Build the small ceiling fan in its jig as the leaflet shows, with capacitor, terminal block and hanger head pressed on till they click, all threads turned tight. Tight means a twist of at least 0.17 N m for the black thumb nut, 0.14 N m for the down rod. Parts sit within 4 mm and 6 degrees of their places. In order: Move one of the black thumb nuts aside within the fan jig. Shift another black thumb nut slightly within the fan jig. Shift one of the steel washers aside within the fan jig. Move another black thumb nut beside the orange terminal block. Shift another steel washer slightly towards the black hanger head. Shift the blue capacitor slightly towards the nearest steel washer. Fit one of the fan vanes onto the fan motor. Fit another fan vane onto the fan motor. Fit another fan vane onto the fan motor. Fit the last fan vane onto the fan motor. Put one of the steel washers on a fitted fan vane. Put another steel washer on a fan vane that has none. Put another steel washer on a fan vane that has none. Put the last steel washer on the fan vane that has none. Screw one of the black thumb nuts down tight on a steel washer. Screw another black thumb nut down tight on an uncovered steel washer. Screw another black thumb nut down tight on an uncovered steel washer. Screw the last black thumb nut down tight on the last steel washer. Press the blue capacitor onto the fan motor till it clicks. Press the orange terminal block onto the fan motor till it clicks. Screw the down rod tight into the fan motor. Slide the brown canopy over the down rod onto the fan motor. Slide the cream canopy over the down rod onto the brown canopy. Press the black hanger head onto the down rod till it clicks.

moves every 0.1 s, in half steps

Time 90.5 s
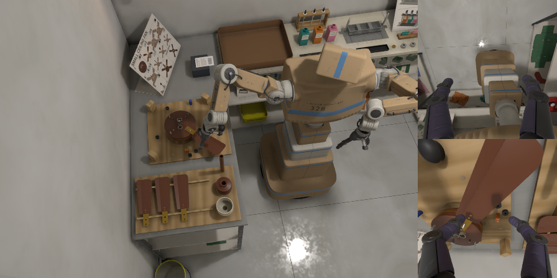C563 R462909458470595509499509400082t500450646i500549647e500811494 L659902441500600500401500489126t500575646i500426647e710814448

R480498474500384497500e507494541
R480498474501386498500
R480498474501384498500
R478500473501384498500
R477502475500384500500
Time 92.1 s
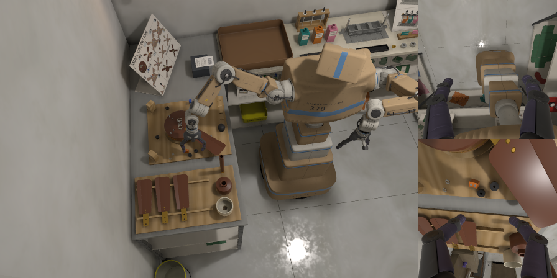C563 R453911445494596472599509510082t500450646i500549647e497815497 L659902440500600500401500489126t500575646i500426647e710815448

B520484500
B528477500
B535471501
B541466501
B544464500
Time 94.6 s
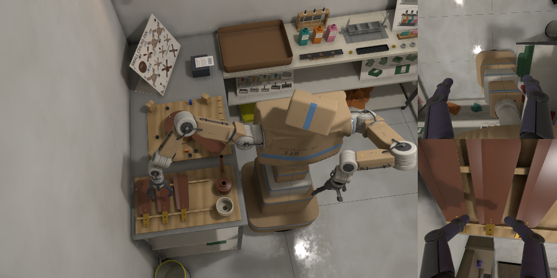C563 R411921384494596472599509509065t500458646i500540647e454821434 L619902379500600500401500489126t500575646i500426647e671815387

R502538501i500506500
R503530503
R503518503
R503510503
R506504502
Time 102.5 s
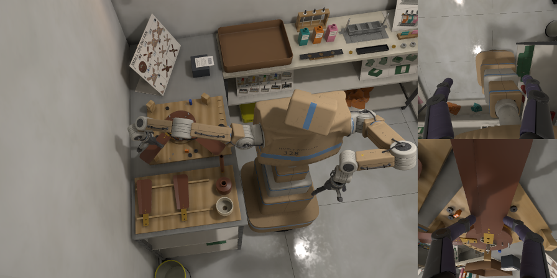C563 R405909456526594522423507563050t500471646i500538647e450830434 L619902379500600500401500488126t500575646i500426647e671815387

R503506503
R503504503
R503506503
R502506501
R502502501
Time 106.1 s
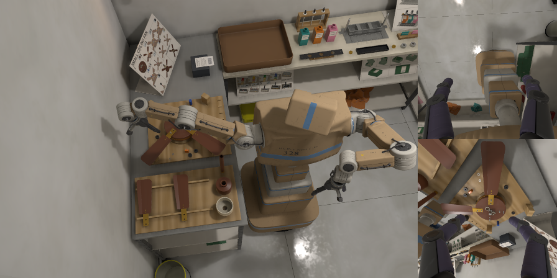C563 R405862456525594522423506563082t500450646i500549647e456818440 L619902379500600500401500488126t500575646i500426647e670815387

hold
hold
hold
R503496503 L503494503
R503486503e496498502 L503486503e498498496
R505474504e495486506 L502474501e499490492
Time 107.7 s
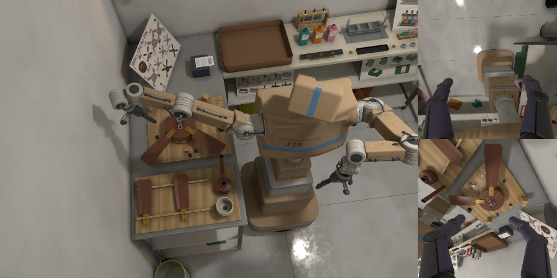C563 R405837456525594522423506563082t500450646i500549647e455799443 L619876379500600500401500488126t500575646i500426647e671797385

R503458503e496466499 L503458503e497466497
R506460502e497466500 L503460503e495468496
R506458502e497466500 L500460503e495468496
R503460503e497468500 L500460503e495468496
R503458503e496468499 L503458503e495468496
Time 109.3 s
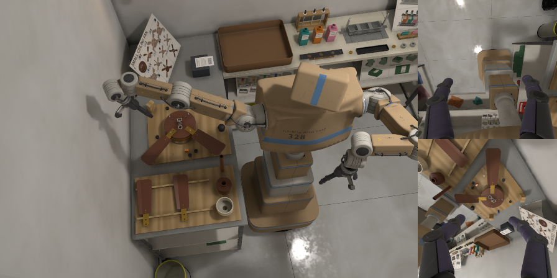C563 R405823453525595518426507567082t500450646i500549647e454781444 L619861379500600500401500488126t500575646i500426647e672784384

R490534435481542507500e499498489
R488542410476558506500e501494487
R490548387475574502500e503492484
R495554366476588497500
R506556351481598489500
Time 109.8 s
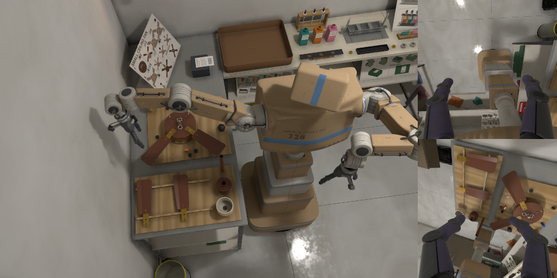C563 R401837423524595483481522596082t500450646i500549647e455779440 L619861379500600500401500488126t500575646i500426647e672784384

R519554347489604482500
R538556347498608475500
R560556358509604471500
R581556377521600470500
R597554404531592477500e513482476
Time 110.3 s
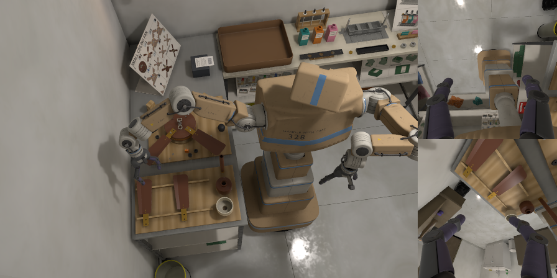C563 R415853385522593469570507571082t500450646i500549647e458773434 L619861379500600500401500488126t500575646i500426647e672784384

R603546434536580486500e511484478
R602536459539568495500e513484476
R588524484536554505500e511486475
R574518501535546512500e510488477
R556508509527536515500e508492478
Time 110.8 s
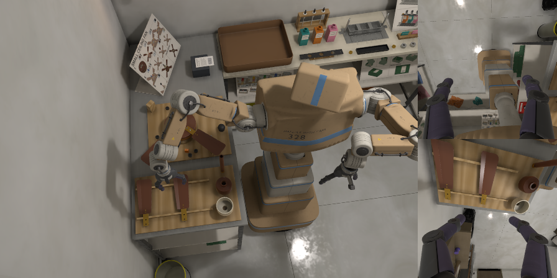C563 R438862378508599493597494522082t500450646i500549647e461768429 L619861379500600500401500488126t500575646i500426647e671783384

R538502512518524516500e507494482 L500498503
R523498510512514511500e505496486
R512496508506508505500e501500487
R506498505503502503500
hold
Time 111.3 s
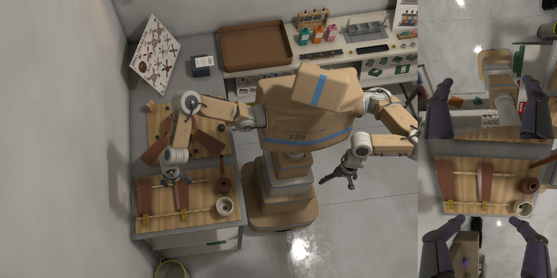C563 R442862379500600500599500512082t500450646i500549647e462767427 L619861379500600500401500488126t500575646i500426647e671783384

hold
R480496504497500500500t500503500i500498500
R454498505492500501500t500504500i500496500
R424500505487500502500t500509500i500489500
R401502507483500504500t500502500i500496500
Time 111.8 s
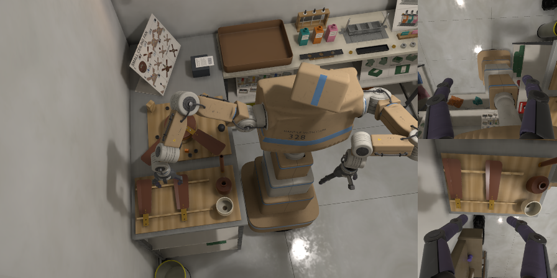C563 R429863380499600494599501512069t500456646i500542647e461769428 L619861379500600500401500488126t500575646i500426647e671783384

R384506508482500505500t500507499i500489499
R373510509482502505500t500497500i500504500
R370516509481502507500
R373524506479502506500
R394534506482500505500
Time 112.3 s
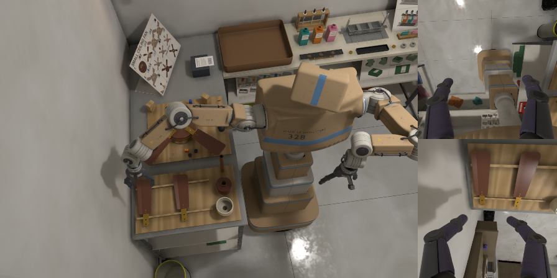C563 R396868380497597477599506510074t500454646i500545647e453784424 L619861379500600500401500488126t500575646i500426647e671783384

R420538507486502507500
R455530506
R483520504
hold
R503500503
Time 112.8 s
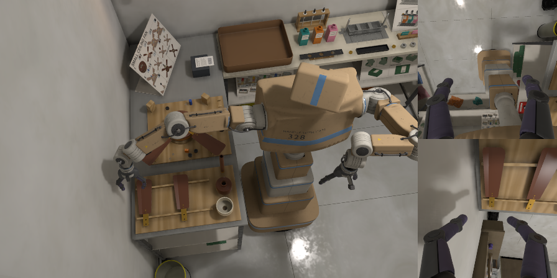C563 R387874381494596473599508509075t500454646i500545647e449797420 L619861379500600500401500489126t500575646i500426647e672783384

R505498504499500502500
R505498504
hold
hold
hold
R506494505
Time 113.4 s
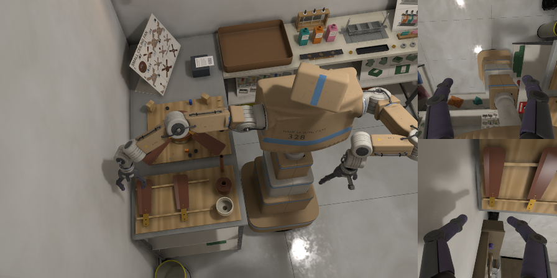C563 R387875381494596472599509509075t500454646i500545647e449797420 L619861379500600500401500488126t500575646i500426647e671783384

hold
hold
hold
R505500504 L503500503
R505508504e500514497 L503510503e496512499
R505520504e500526497 L503522503e496526499
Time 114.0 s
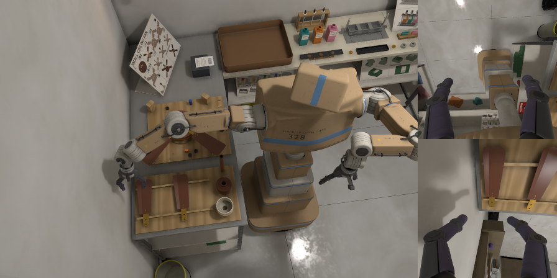C563 R387876381494596472599509509075t500454646i500545647e449797420 L619862379500600500401500488126t500575646i500426647e672785384

R505532504e500538497 L502534504e496536499
R505542504e500546497 L500544503e495544496
R505548504e498552496 L502550501e494550495
R505542504e498548496 L503544503e495544496
R505534504e500542497 L502538504e497538497
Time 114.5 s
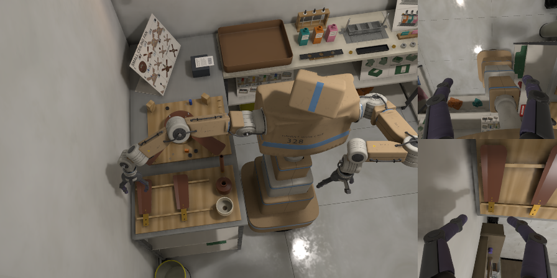C563 R387888381494596472599509509075t500454646i500545647e449808420 L619874379500600500401500488126t500575646i500426647e671796383

R505532504e501538496 L502534504e496536499
R505534504e501540496 L503534503e496538499
R505538504e501544496 L503538503e496542499
R503536503e501544496 L502538501e496542499
R505540504e500548494 L502542504e497544497
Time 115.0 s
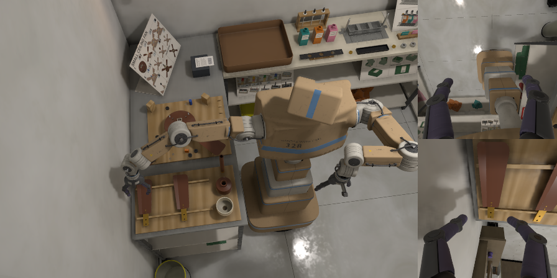C563 R387898381494596473599509509075t500454646i500545647e449819420 L619885379500600500401500488126t500575646i500426647e671807383

R505538504e498546496 L502540504e497542497
R505536504e500544497 L503538503e497540497
R505534504e501542496 L503538503e496540499
R505536504e501544496 L503538503e497542497
R505540504e500546494 L502540504e495544496
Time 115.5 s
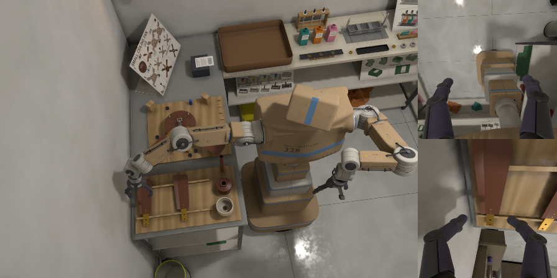C563 R387909381494596473599509509075t500454646i500545647e449830420 L619896379500600500401500489126t500575646i500426647e672818382

R503534503e501542496 L500534503e496538499
R503520503e501532496 L502522501e496528502
R505508504 L503510503
hold
hold
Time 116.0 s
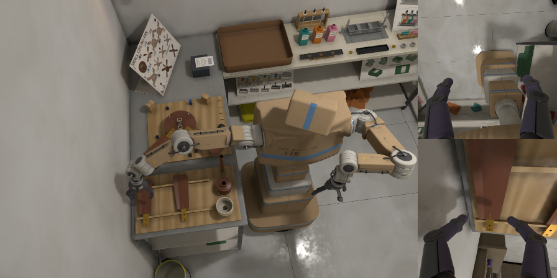C563 R387915381494596472599509509075t500454646i500545647e450836420 L619902379500600500401500488126t500575646i500426647e672824382

hold
hold
R503510505
R503526505
R502538504
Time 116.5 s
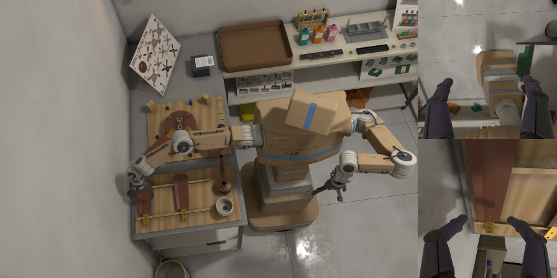C563 R387918381494596472599509509075t500454646i500545647e449838420 L619902379500600500401500488126t500575646i500426647e672824382

R502542504
R503540505
R505532504
R505520504
R505512504
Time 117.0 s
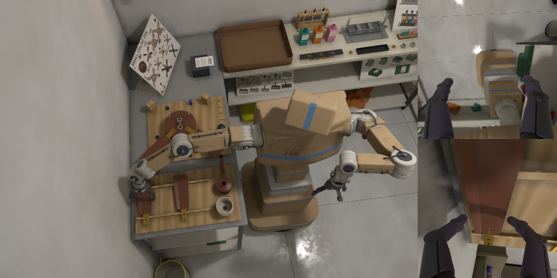C563 R387928381494596473599509509075t500454646i500545647e448845420 L619902379500600500401500488126t500575646i500426647e672824382

hold
hold
hold
Rt500505500i500495500
hold
hold
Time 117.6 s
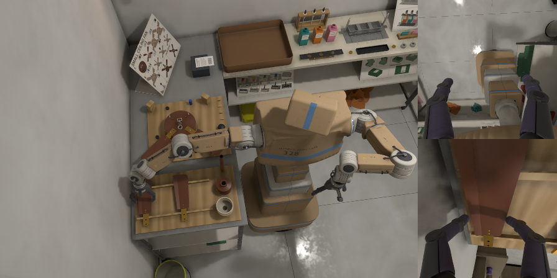C563 R387929381494596472599509509067t500458646i500542647e448845420 L619902379500600500401500488126t500575646i500426647e672824382

Rt500504500i500495500
Rt500505500i500500499
Ri500501500
Rt500505500
Rt500505500
R506498502t500505500
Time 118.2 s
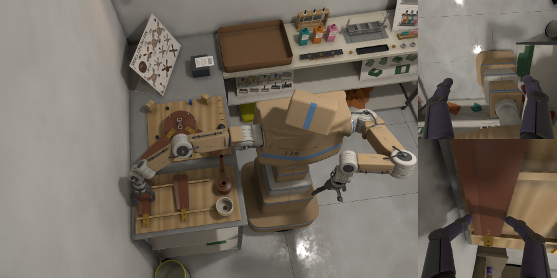C563 R387929381494596472599509509061t500465646i500542647e448845420 L619902379500600500401500488126t500575646i500426647e672824382

Rt500505500
Rt500506500
Rt500506500
Rt500501500
Rt500506498i500491499
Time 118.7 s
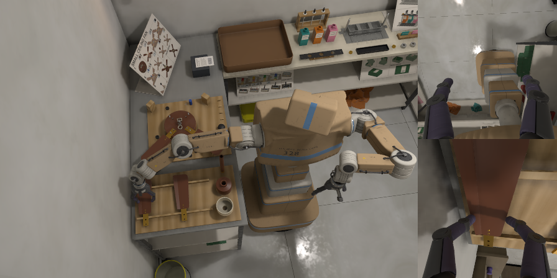C563 R387929381494596472599509509056t500470647i500542647e448845419 L619902379500600500401500488126t500575646i500426647e672824382

Rt500512496i500482497
Rt500516495i500477496
R505500504
hold
hold
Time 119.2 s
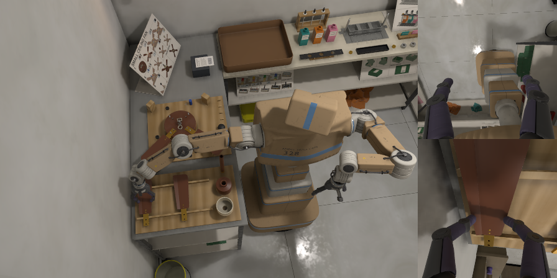C563 R387929381494596472599509509050t500471646i500538646e448845419 L619902379500600500401500488126t500575646i500426647e672824382

R505496504
R505490504
R505478504
R505468504
R505464504
R506466505
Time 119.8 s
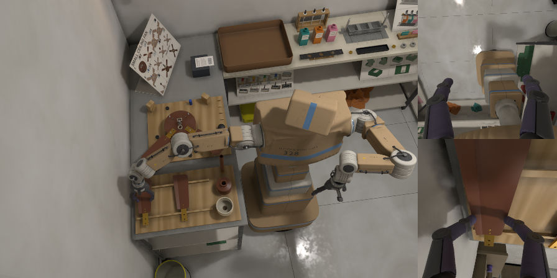C563 R387924381494596472599509509050t500472646i500539646e448842420 L619902379500600500401500488126t500575646i500426647e672824382

R506478505
R505488504
hold
hold
hold
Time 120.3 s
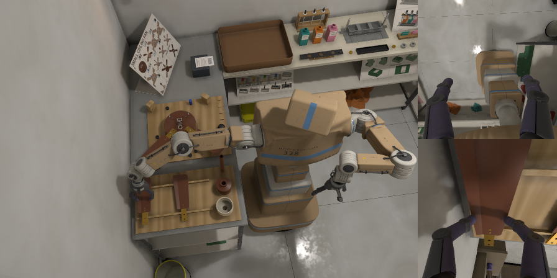C563 R387922381494596472599509509050t500472646i500539646e449840420 L619902379500600500401500488126t500575646i500426647e672824382

hold
R503486503e501494496 L502488501e494490500
R503470503e500478497 L502470501e496474502
R505454504e501464498 L502456504e495460503
R505442504e501456498 L502446504e496452505
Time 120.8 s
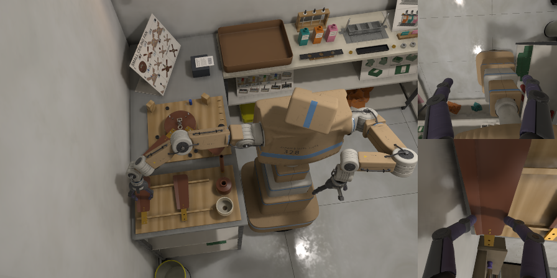C563 R387916381494596472599509509050t500472646i500539646e449835420 L619896379500600500401500489126t500575646i500426647e672819383

R505446504e501458498 L502450504e495456503
R505456504e500464497 L503458503e496462502
R506462505e500470497 L502464501e496464499
R505464504e498470496 L502468501e494466498
R505474504e498476496 L502478504e495474496
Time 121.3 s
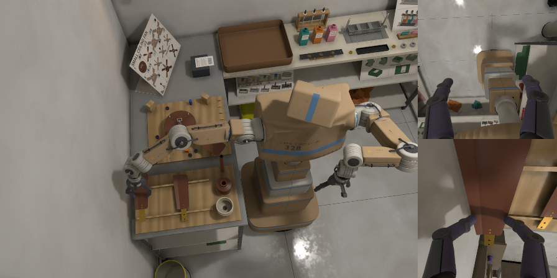C563 R387905381494596472599509509050t500472646i500539646e449824420 L619885379500600500401500488126t500575646i500426647e672808383

R505488504
hold
L502498501
hold
hold
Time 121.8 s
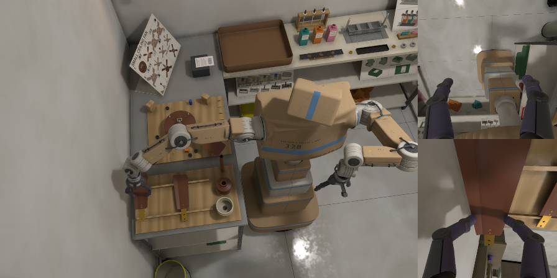C563 R387905381494596472599509509050t500472646i500539646e449823420 L619885379500600500401500488126t500575646i500426647e671807383

B497500500
B488500500
B474500500
B461499500
B451499500
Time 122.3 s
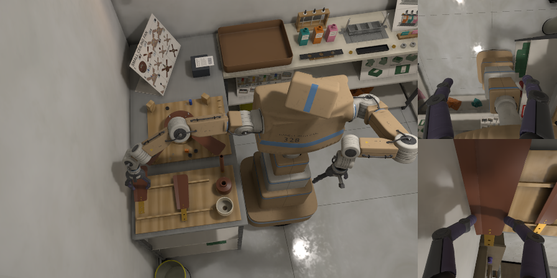C563 R385904394494596473599509509050t500472646i500539646e447823431 L618885392500600500401500488126t500575646i500426647e670807393

B444500501
B439500501
B438500500
B440500500
B446500500
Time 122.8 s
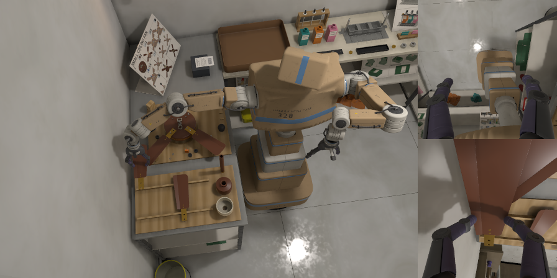C563 R382904425494596472599509509050t500472646i500539646e444823461 L614884424500600500401500488126t500575646i500426647e667807424

B457499500
B467499500
B481500500
hold
hold
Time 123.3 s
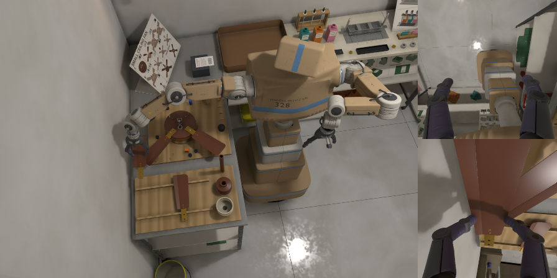C563 R381904437494596472599509509050t500472646i500539646e442823476 L613885435500600500401500488126t500575646i500426647e665807439

hold
hold
hold
hold
hold
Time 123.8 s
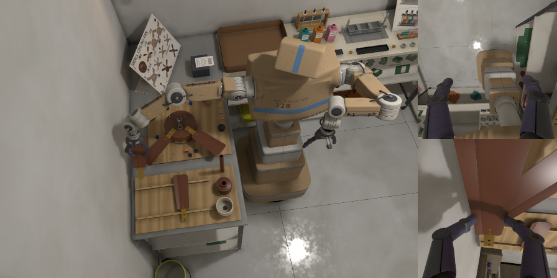C563 R380904436494596472599509509050t500472646i500539646e442823476 L612885435500600500401500488126t500575646i500426647e665807439

hold
R507494525500494500500
R512494550500488500500
R518494574499480502500
R522494596500474500500
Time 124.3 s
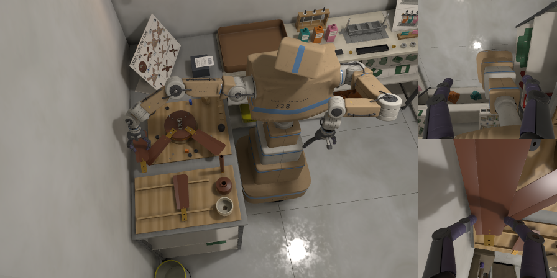C563 R383904447496596472597510520050t500472646i500539646e441820483 L612885435500600500401500488126t500575646i500426647e665807439

R526496613498470499500
R526498619500468497500
R525498620501466498500
R522498618501468498500
R522498618501468498500
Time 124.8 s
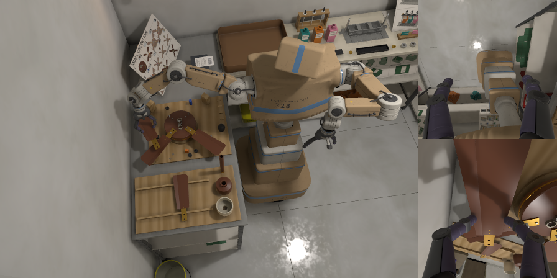C563 R389905478506596472587509548050t500472646i500539646e444815501 L613885435500600500401500488126t500575646i500426647e665807439

R522498618500468500500
R524498619500468500500
R525500617501468498500
R523502616501468498500
R521504606501470498500
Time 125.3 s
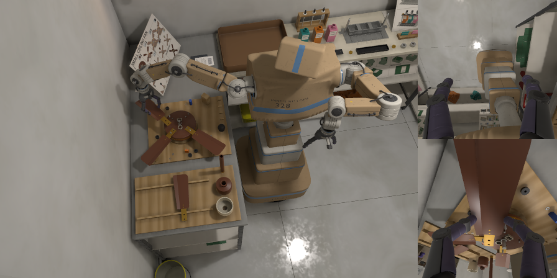C563 R395906510515596475569509572050t500472646i500539646e446817512 L613885435500600500401500488126t500575646i500426647e665807439

R516504573501480498500
R510504538500490500500
R505504515500496500500
R503506505
hold
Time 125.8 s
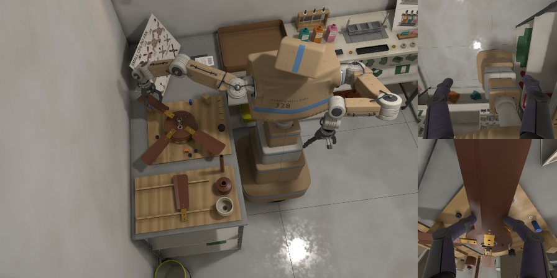C563 R397908517517595475563508577050t500472646i500539646e446822516 L613885435500600500401500488126t500575646i500426647e665807439

hold
hold
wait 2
R502496501
hold
R502498501
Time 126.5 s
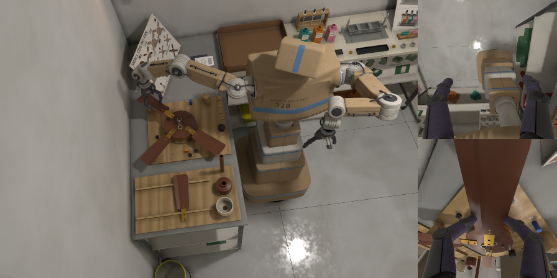C563 R397908517517595476563508577050t500472646i500539646e446823515 L613885435500600500401500488126t500575646i500426647e665807439

hold
hold
hold
R502500501
R502504501
R503506500
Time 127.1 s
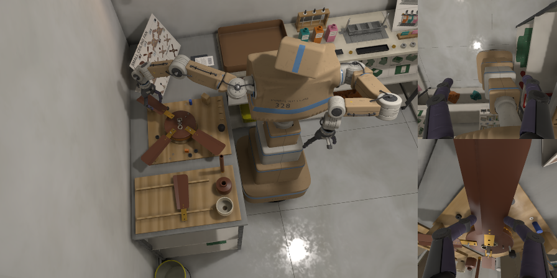C563 R396909517517595476563508577050t500472646i500539646e446824515 L613885435500600500401500488126t500575646i500426647e665807439

R503504503
R503506503
R503506503
R503502500
hold
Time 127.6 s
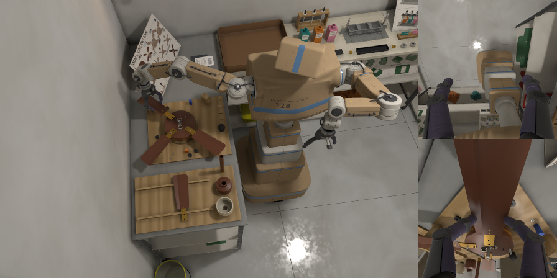C563 R396912517517595476563508577050t500472646i500539646e446825515 L613885435500600500401500488126t500575646i500426647e665807439

hold
R503496503
hold
R503498503501500498500
R504502501
R504506501
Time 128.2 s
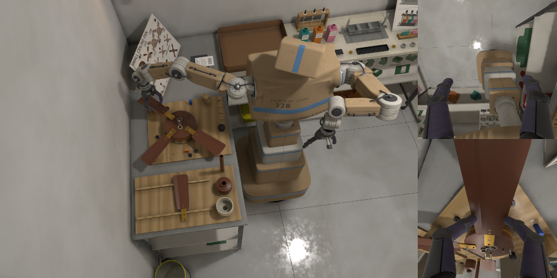C563 R397912517518596476563507577050t500472646i500539646e445826515 L613885435500600500401500488126t500575646i500426647e665807439

R504506501
R502506501502500501500
R502506501
hold
hold
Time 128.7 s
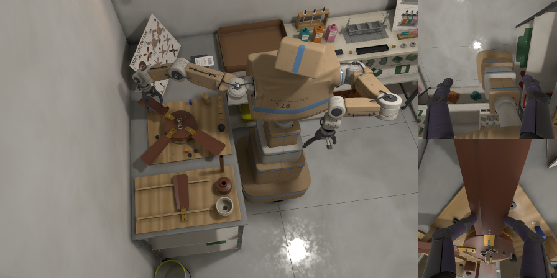C563 R396915517517596477563507577050t500472646i500539646e445828514 L613885435500600500401500488126t500575646i500426647e665807439

R504496501
hold
hold
Rt500513496
R503498503t500505498i500487498
Rt500490501i500500501
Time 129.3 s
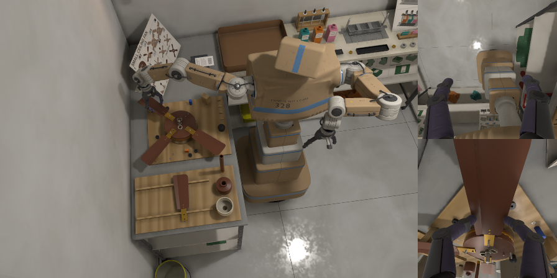C563 R397915517517596477563507577051t500471645i500538647e445828515 L613885435500600500401500488126t500575646i500426647e665807439

R502496501t500480500i500509500
R502492501t500479500i500513500
R503490500i500510500
R504474501t500496500
R504460498
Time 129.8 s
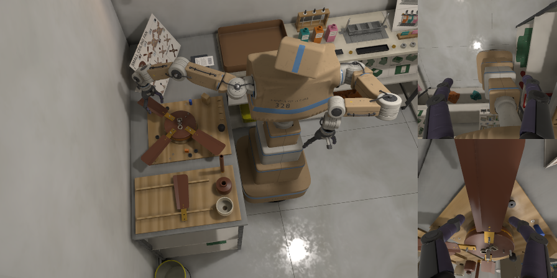C563 R396911517517596477563507577083t500450646i500549647e445826514 L612885435500600500401500488126t500575646i500426647e665807439

R509464484498506499500
R513478461497512500500t500501500
R519486421499520502500
R525488386500528500500e512450492
R529490366500534500500e511464496
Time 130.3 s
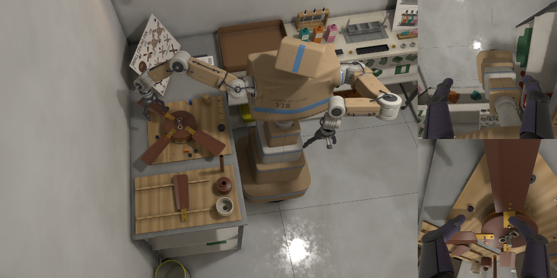C563 R400907497512596475576507565082t500451646i500549647e448813513 L613885435500600500401500488126t500575646i500426647e665807439

R531492365499534502500
R529494366499532502500
R528496368497532500500
R526500366497532500500
R528502365499534502500
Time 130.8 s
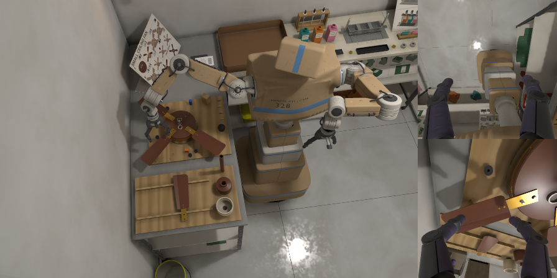C563 R407907460503596472592508539082t500451646i500549647e447811509 L613885435500600500401500488126t500575646i500426647e665807439

R528504368500534500500
R528506371499532502500
R525512386499528502500
R521516409499524502500
R512510450499514502500
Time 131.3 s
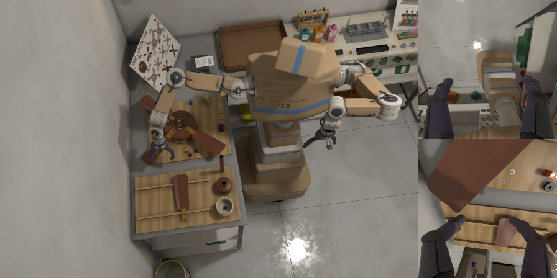C563 R412911430495596472599509514082t500451646i500549647e442818494 L613885435500600500401500488126t500575646i500426647e665807439

R506504484
R503500500
hold
hold
hold
